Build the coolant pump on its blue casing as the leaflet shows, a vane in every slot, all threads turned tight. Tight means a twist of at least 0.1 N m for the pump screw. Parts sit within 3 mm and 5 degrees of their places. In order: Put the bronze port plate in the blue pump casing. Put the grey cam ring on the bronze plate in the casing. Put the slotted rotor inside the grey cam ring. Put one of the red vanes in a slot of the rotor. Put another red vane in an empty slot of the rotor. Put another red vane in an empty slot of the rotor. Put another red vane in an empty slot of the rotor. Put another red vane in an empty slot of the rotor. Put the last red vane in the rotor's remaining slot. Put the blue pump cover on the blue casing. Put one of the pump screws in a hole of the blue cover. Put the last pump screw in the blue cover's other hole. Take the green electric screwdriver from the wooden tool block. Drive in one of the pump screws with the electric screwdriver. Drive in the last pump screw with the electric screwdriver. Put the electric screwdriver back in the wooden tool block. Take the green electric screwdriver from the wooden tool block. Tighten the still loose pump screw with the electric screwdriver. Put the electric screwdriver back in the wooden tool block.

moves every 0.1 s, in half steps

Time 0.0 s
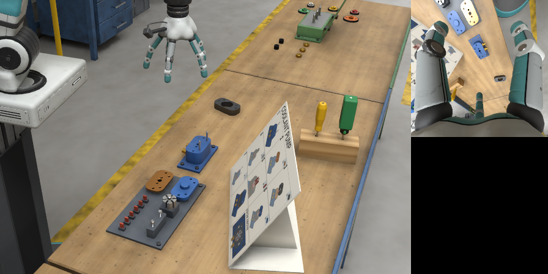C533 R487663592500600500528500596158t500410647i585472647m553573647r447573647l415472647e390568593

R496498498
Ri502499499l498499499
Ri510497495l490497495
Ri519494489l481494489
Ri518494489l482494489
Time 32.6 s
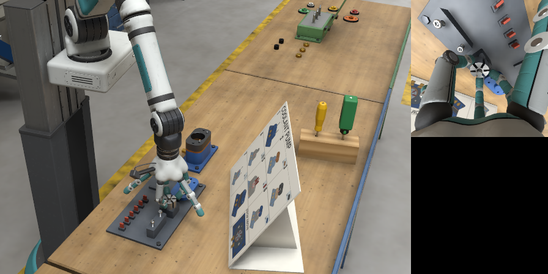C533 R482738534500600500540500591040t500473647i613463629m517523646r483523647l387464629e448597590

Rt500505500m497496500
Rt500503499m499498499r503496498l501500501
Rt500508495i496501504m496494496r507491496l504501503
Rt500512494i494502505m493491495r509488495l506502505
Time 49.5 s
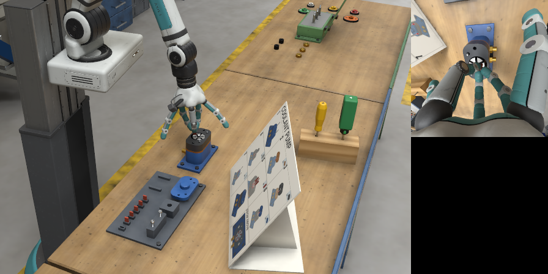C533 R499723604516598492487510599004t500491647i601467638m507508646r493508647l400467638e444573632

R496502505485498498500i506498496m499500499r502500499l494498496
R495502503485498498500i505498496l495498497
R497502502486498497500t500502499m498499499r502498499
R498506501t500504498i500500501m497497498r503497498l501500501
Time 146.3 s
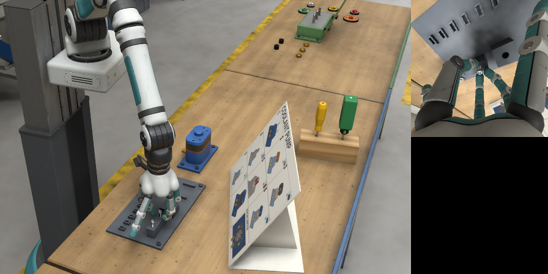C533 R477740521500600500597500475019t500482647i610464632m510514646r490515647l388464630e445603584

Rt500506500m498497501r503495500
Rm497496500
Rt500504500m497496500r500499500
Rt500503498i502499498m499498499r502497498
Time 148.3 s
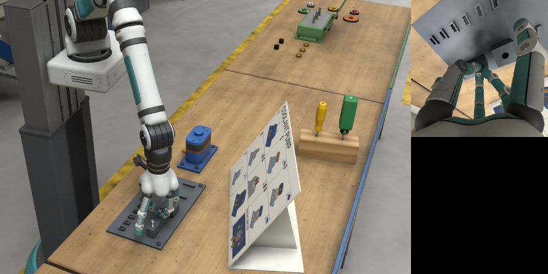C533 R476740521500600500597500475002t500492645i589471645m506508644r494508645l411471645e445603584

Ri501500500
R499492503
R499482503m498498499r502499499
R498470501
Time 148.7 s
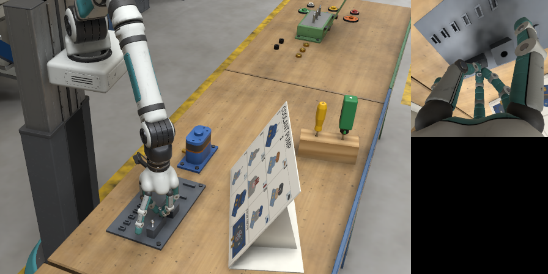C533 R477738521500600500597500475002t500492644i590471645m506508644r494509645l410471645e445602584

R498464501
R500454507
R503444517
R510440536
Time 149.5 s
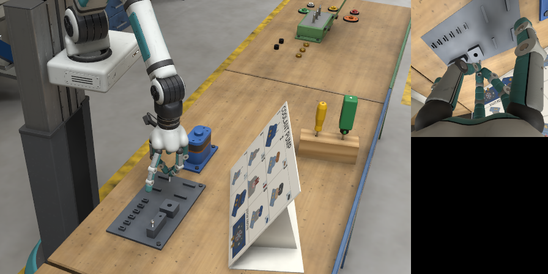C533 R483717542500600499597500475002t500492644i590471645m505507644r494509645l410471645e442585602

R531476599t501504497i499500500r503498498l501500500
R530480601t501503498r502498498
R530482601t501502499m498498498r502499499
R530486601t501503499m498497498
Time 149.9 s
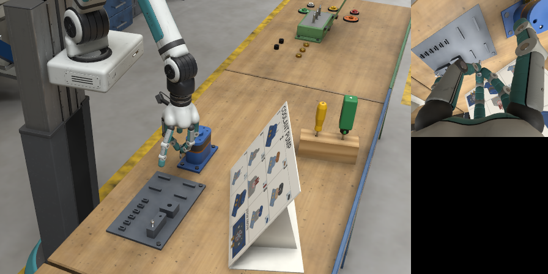C533 R490713564500600499597500475002t500492644i589471645m505507644r495509645l411471645e442578615

R531490599t501504498m497496498r502498499
R531492599t501504497
R530494601t501504498m497496497r503497498
R530496601t501504498
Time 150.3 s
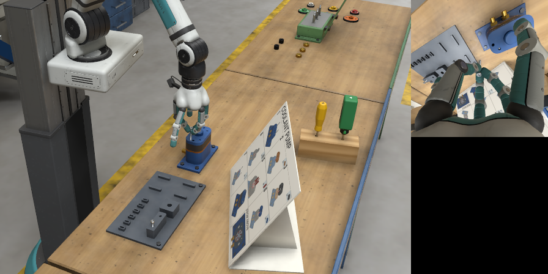C533 R498712587500600499597500475001t500492644i589471645m505507644r495509645l411471645e442574626

R532498600t501504498m497496497
R531500599t501504497
R528504595t501504497r502497498
R523508580t501504497
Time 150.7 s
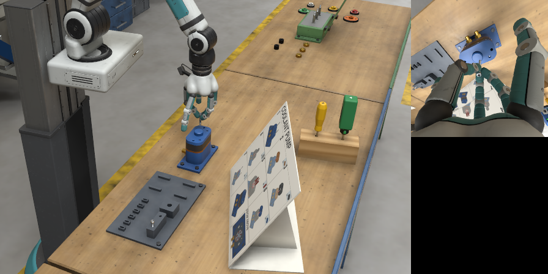C533 R505713608500600499597500475001t500492644i589471645m505507644r495508645l411471645e443573634

R517512558t501504498
R509514534
R502514515t501502500m497498498r501500500
R499510503t501502499
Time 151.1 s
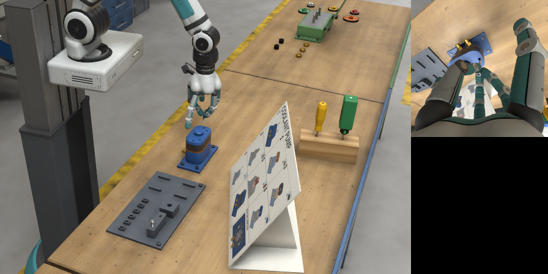C533 R507716615500600500597500475002t500492645i589471645m505507644r494509646l411471645e447574636

R498504497t501502499i501500500l499500500
Rt501503498m498497498r501499499
Rt501503498
R497498499t501502499
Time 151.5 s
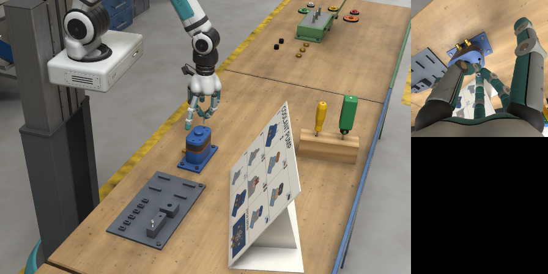C533 R507716615500600500597500475002t500492644i590471645m504507644r494509646l410471645e447574636

Rt501502499
Rt501502499r500498499
R496498498t501503499
Rt501503499
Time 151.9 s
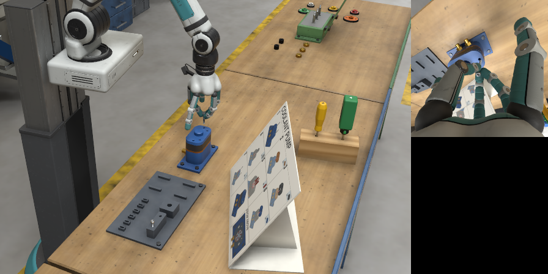C533 R507716614500600500597500475002t500492645i590471645m504507644r494509646l410471645e447574636

Rt501503498
Rt501503498
Rt501503498
Rt501502499
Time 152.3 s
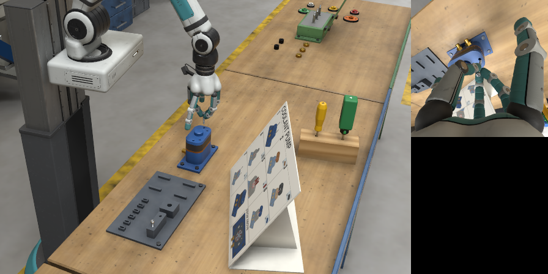C533 R507716614500600500597500475002t500492645i590471645m504507644r493509646l410471645e447574636

Rt501502499
Rt501502498
Rt501503498
Rt501503499r502499500
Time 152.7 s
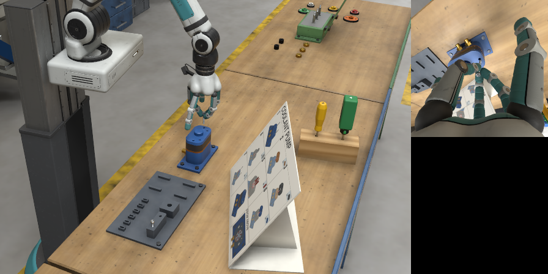C533 R507716614500600500597500475002t500492644i590471645m504507644r493509646l410471645e447574636

Rt501503499m498497498
Rt501503498
R497500499t501503499
R497504499494500501500t501503499
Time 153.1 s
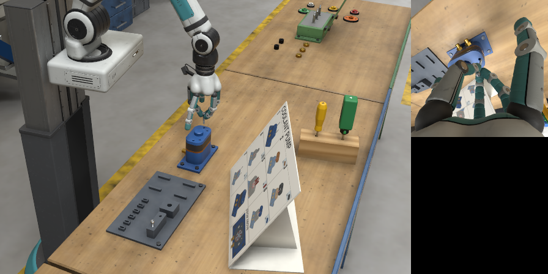C533 R507717614500600499597500475002t500492645i590471645m504507644r494509647l410471645e447574636

R499508498489500505500t501503499
R499508498492500503500t501503498r502498498l499499500
R497508499t501503499i501499499m498497499l499499499
R496508500t501502499i502499499r501498499l498499499
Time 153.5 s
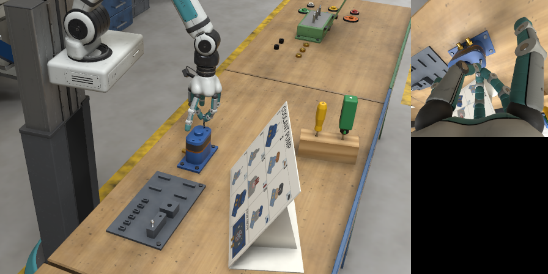C533 R507719614498600495597500475001t500493645i591471644m504507644r494509646l409470644e449575636

R497508499t501502499i503499498m499497499
R499508498t501502498i503499498l497499498
R497508499t501502499i504499498m499498499l497499498
R497508499i504499498r501499499l496499497
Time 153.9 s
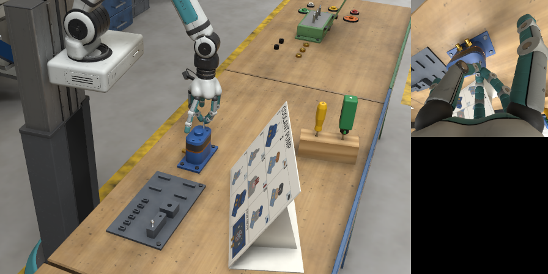C533 R507721614498600495597500475001t500492645i595469642m504506644r494509646l406469642e451576636

R497510499t501502499i504499498l495499497
R496510498i504499498m499499500l496499498
R496508498i504499498l496499498
R497508499t501501499i503499498
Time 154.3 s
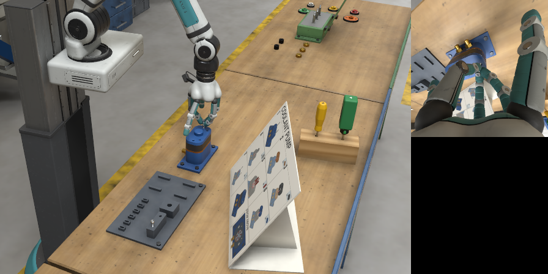C533 R507723614498600495597500475002t500492645i600468640m504506645r493509646l401468640e453577635

R497510499l498499499
R497510499i501499499
R497510499i501499499r501499500
R497506499m499499499
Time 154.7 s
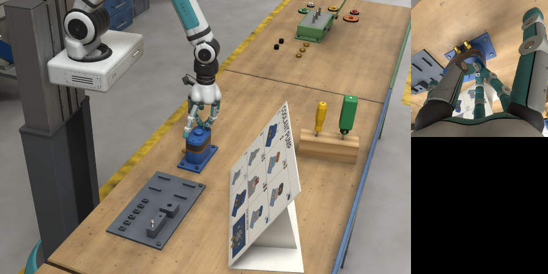C533 R507726614498600495597500475002t500492645i601467639m505506645r494509647l399467639e455578635

hold
Rt501502499
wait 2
Rt500501500m499500500
Rt500499500m500499500r499500500
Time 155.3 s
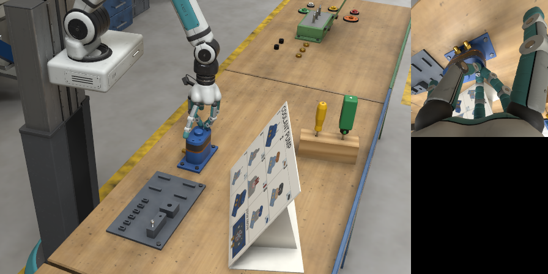C533 R507726614498600495597500475002t500492645i601467638m505506645r494509647l399467639e455578635

Rm500501500
Rt500499500m501501500r499501500
Rt500499500
Rt500498500m501502500r499502500
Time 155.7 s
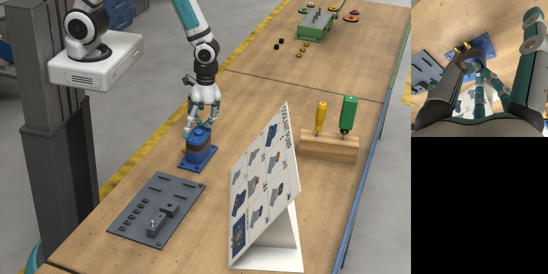C533 R507726614498600495597500475004t500491645i601467638m506507645r493510647l399467639e455578635

Rt500494500i501500499m503505500r497505500l499500499
Rt500493501i506498495m504506501l494498495
R497488499i509497494l491497493
R497476499t500497501m502503501l491497493
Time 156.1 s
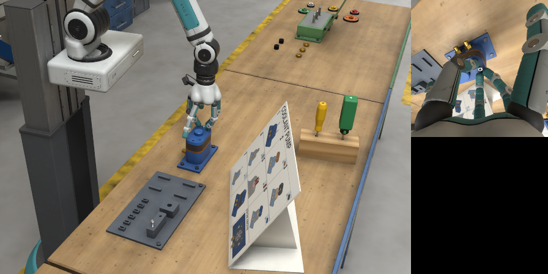C533 R507725614498600495597500475017t500484646i606465635m509512646r490514647l394466635e454578635

R492470484i506498495m501502501r499500500l494498495
R486472462t500499500i503499497
R479478435l498499498
R471488415
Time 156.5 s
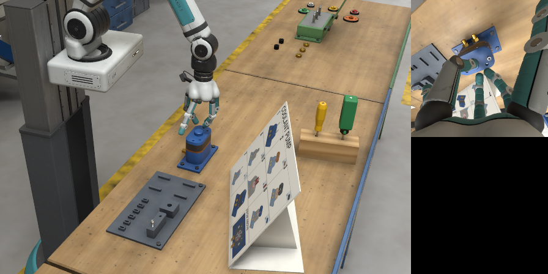C533 R504720607499600495597500475019t500482646i612464630m510514646r490514647l388464630e449575633

R464494404502500499500i501500499
R464498400
R464498400500500500500
R465500402
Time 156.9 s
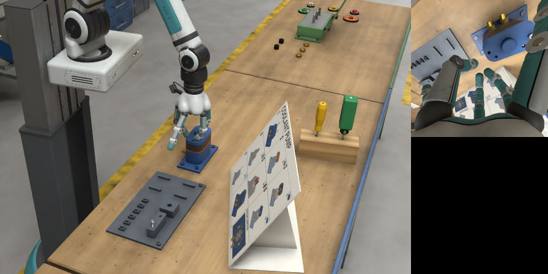C533 R497719585499600496597500475019t500482646i612464629m510514646r489514647l388463630e446576624

R466502403500500500500
R464504404
R466504403500500500500
R466504403
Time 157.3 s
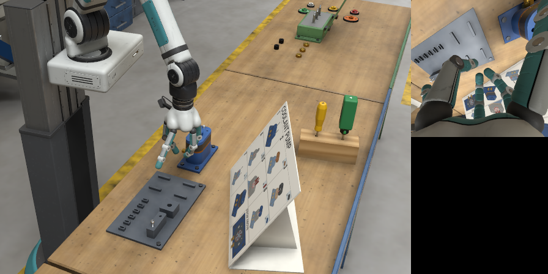C533 R490720564499600497597500475019t500482646i612464629m510514646r489514647l388463630e445580613

R466506403500500500500
R466508403
R464510404500500500500
R465512406
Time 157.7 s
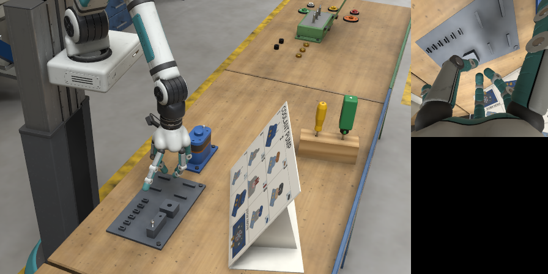C533 R483722542500600498597500476019t500482646i612464629m510514647r489514647l388463630e444586602

R465516406500500500500
R465520406502500499500
R468526410
R470532417
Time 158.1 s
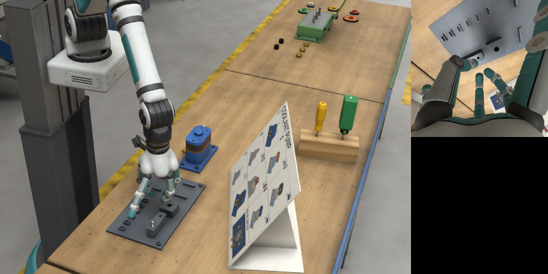C533 R475727521500600500597500476019t500482646i612464629m510514647r489514647l388463630e442596589

R477536437
R485538460
R492534484500500500500
R496530498
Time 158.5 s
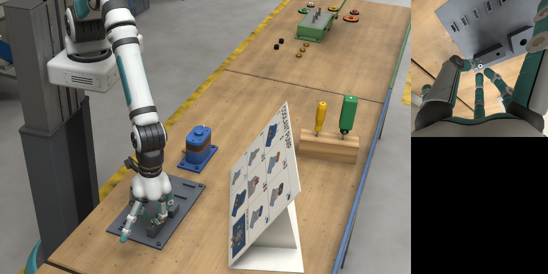C533 R472736511500600501597500476019t500482646i612464629m510514647r489514647l388463630e442605581

R498524501
R499516503
R499508503
R499502503
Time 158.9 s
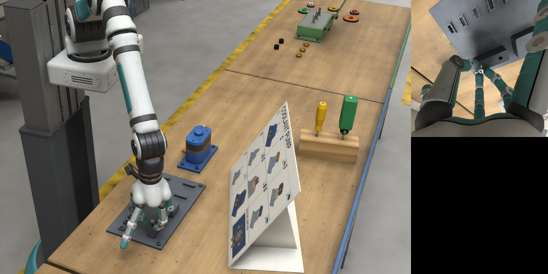C533 R472740511500600501597500476019t500482646i612464629m510514646r489514647l388463630e442608579

hold
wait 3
R500496504
hold
hold
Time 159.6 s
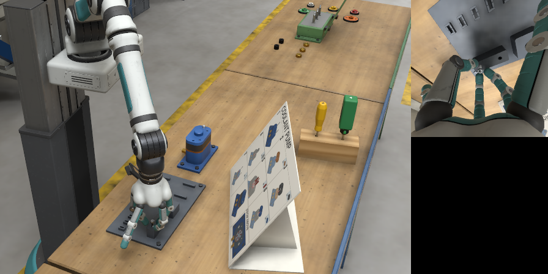C533 R472740511500600500597500476019t500482646i612464629m510514647r489514647l388463630e442608579

R498498504
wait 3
R498498504
R497498507
hold
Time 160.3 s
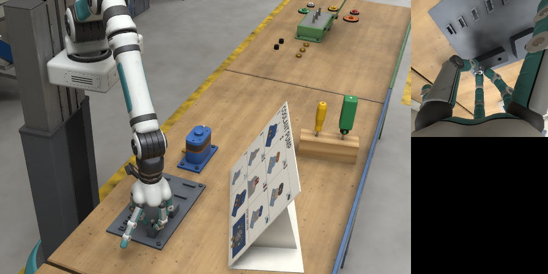C533 R472740512500600500597500476019t500482646i612464629m510514647r489514647l388463630e442607579

hold
hold
Rt500503500m498497500r502497500
Rt500505500m497496500r503496500
Rm497496500r503496500
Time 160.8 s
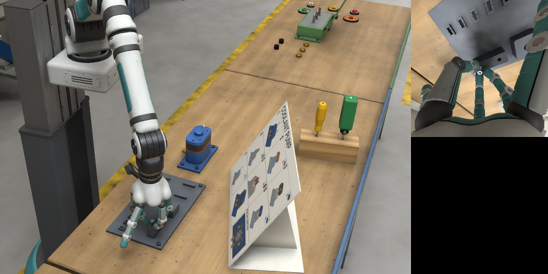C533 R472740512500600500597500476013t500486647i612464629m508512647r491512647l388463630e442607579

Rt500505500m497496500r503496500
Rt500502499i500500501m498498499r502497499
Rt500506497i497501503m497495497r504495497l504501503
R499492503t500501500i501500500m499499499r501499499l499500500
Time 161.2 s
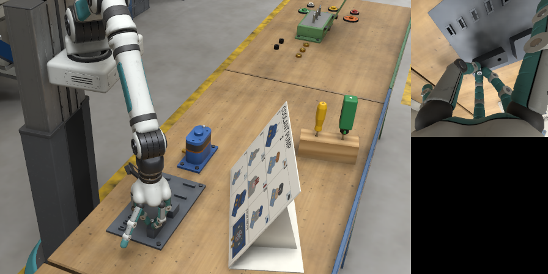C533 R472740512500600501597500476004t500491645i611464630m506508646r494508646l390464631e442607579

R499480503t500502499i499500501m498498498r503497498l500501500
R499470503t500505497i495502504m497496497r504496497l504501503
R499464503t500507496i494502505m496495497r505494496l506502505
R500454507500504500500i494502505l506502505
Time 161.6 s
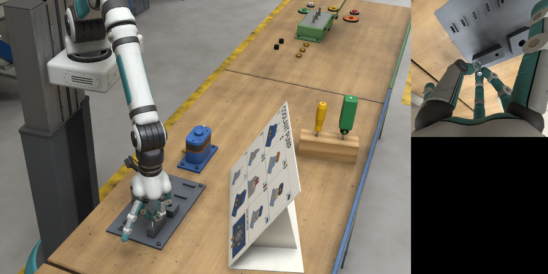C533 R472734512500600500597500475001t500492645i607465634m506507645r495507645l393465634e441604581

R503446520500512500500t500505497i494502505l506502505
R511442540500520500500i494502505l506502504
R520444567500526500500i494502504m496496497r503496497l506502504
R527452589500530500500i494502504l506502504
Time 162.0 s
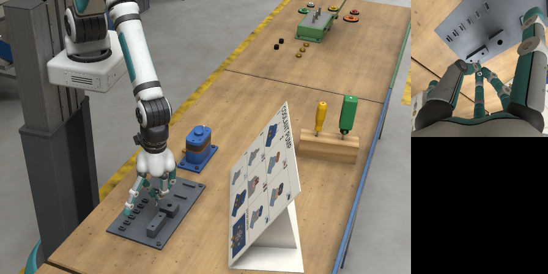C533 R475722523500600500591500459001t500492645i600468639m505507645r495507645l400468639e441594590

R529464597500532500500i494502504l507502504
R531472599500532500500i493502504l507502504
R530478601500530500500l507502504
R530482601502530499500
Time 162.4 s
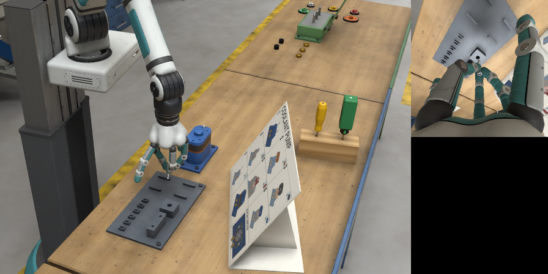C533 R483716545500600499579500439001t500492645i593470643m505507645r495507645l408470644e441584604

R530486601502532499500i497501501l504501502
R530488601502532499500
R530490601502530499500i497501501
R530492601500530500500
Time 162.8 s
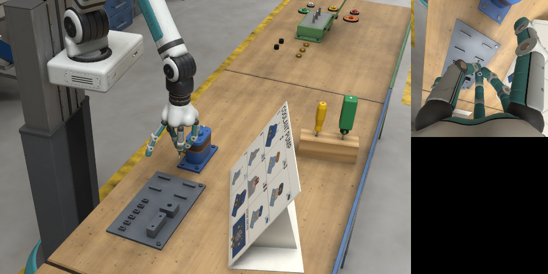C533 R490714567500600499562499422001t500492645i590471645m505507645r495507645l411471645e442577616

R530494601501532502500
R529496600502532499500
R528500595502530499500
R525502583502526499500
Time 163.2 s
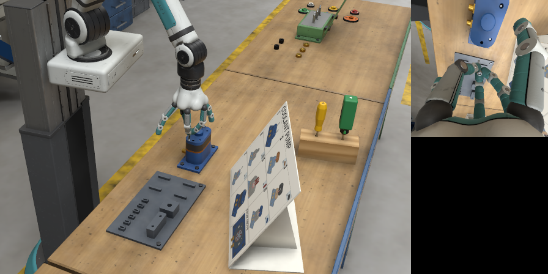C533 R497714588499600499543500410001t500492645i589471645m505507645r495507645l411471645e443574626

R518504564502520499500
R510508539502512499500
R504510514
R499510503
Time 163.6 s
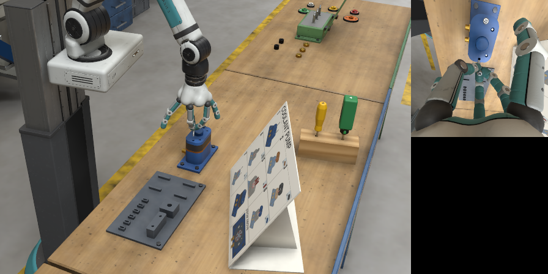C533 R499716596500600500536500407001t500492645i589471645m505507645r495507645l411471645e444574629

R497504499
hold
hold
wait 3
R498500497t500504498m496495496
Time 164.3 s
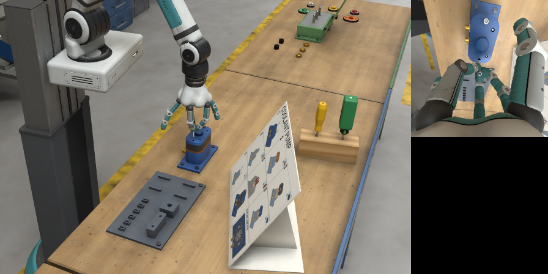C533 R499716595500600500536500407001t500492645i589471645m505507645r495507645l411471645e445574629

hold
hold
R497498499
hold
hold
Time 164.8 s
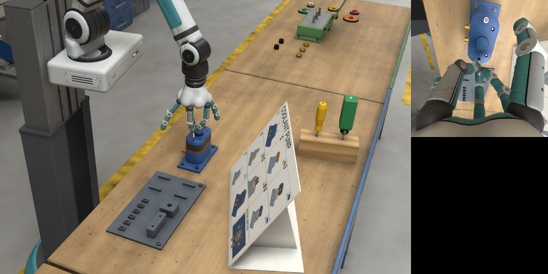C533 R499717595500600500536500407001t500491645i589471645m505506645r495506645l411471645e445574628

hold
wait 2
R496500500497502499500
R496502500493502497500
R496506500
